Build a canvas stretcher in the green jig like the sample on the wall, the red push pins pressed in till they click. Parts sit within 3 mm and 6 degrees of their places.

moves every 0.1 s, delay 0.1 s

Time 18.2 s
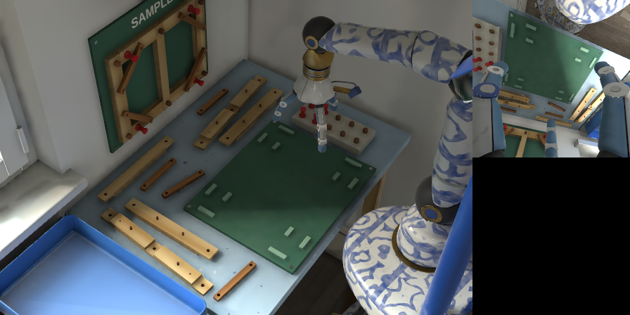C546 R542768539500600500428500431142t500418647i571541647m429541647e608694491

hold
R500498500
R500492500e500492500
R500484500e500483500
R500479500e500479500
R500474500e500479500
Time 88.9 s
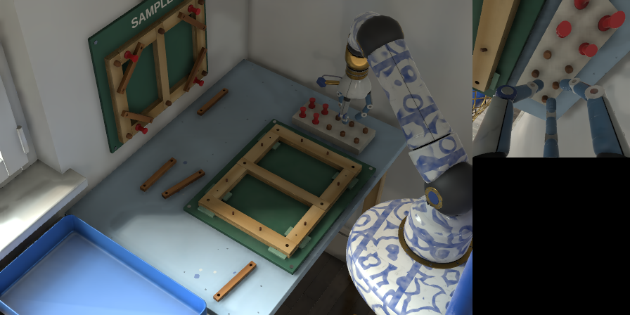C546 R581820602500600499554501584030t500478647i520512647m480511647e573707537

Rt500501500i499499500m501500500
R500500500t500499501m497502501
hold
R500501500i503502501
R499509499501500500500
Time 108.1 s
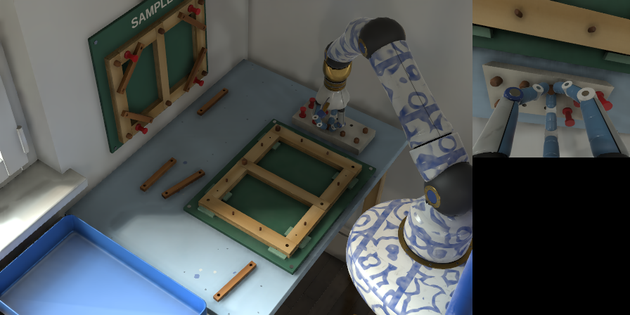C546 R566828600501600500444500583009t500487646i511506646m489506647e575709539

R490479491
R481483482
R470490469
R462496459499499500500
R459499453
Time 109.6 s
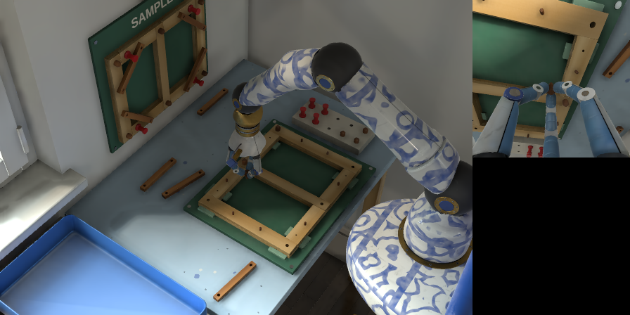C546 R503819546501600501443500582009t500487646i511506646m489506647e546700503

R456501472
R468504478t500510495i488492492m513492492
R478507484t500509496i489493494m512493494
R488505492
hold
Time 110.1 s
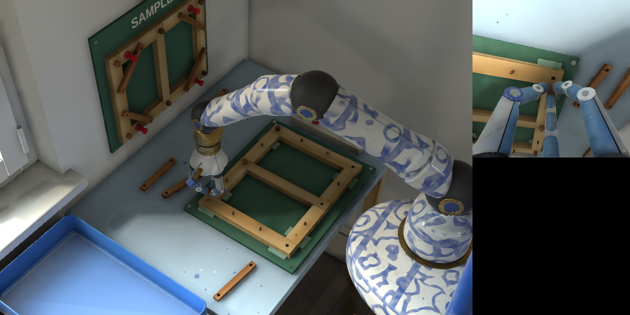C546 R482821533501600501442500582009t500487646i511506646m489506647e536710495

hold
hold
R501502501
R501505502
R501506502
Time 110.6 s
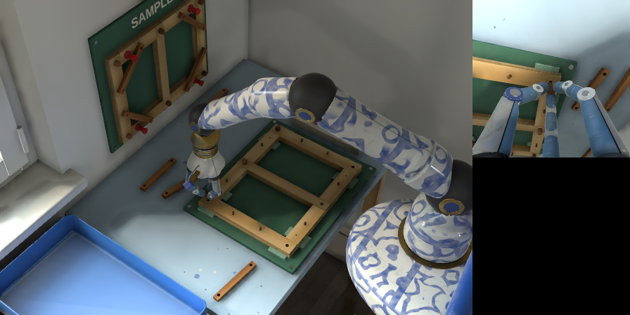C546 R481822533500600501442499582009t500487646i511506646m489506647e536711495

R501505501
R501505500
R500505500
R500505500
R500505500
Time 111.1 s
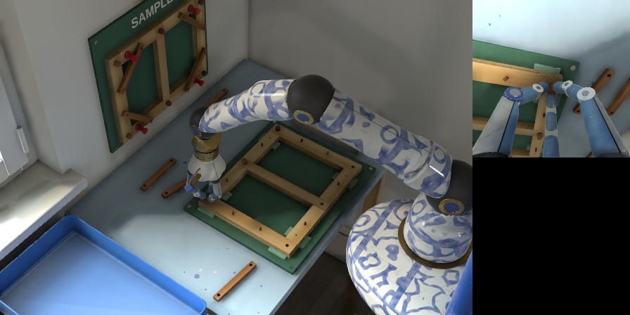C546 R481825533500600501442499582009t500487646i511506646m489506647e535712496

R500505500
R500504500
hold
Rt500510495i488493493m512493492
Rt500509496i489494494m511493493
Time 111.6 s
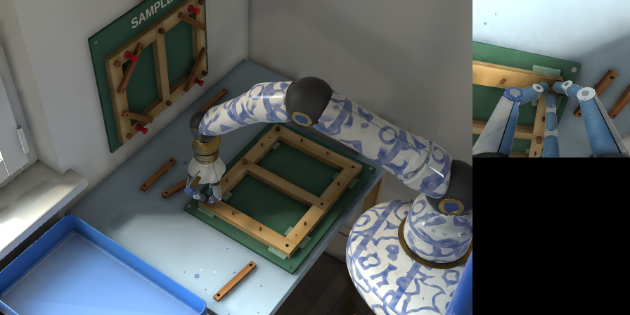C546 R481827533500600501442499582009t500487646i512506646m489506647e534713496

Rt500510495i488493493m512492492
Rt500509496i489494494m511493494
R500500500
R500499500t500507497i492495496m508495496
Rt500502499i497498499m503498499
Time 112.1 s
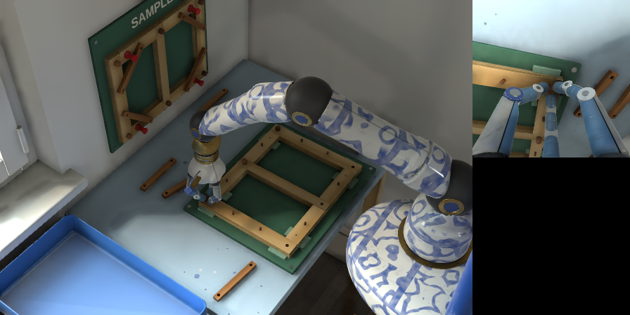C546 R481827533500600501442499582009t500487646i511506646m489506647e534713496

Rt500499500i501500500m500500499
Rt500499500i501501500m499500500
Rt500498499i502501499m499501499
Rt500498500m498501500
Rt500494500i505503500m494504500
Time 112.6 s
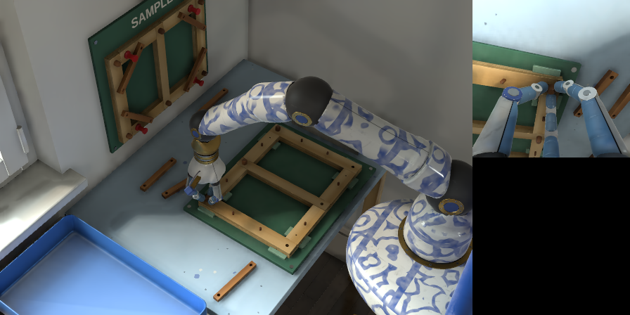C546 R481827533500600501442499582014t500484646i514507646m487507647e534713496

Rt500492500i507505500m492505500
hold
Ri504503500
hold
hold
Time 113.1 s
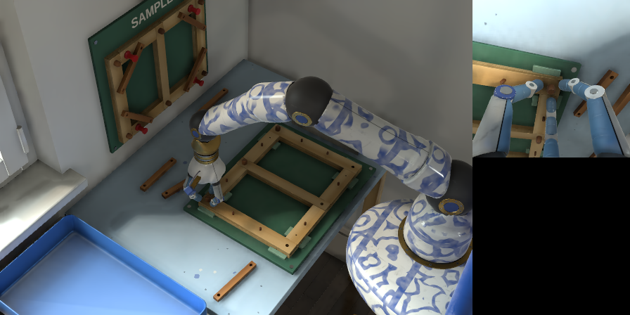C546 R481827533500600501442499582031t500476646i520512646m480512647e534713496

R500498500
R500491500
R502484501t500502500i498499500m502499500
R511483506t500503499i496498499m505497498
R521487513t500501500i499499500m502499500
R532492521t500503499i496498498m505497498
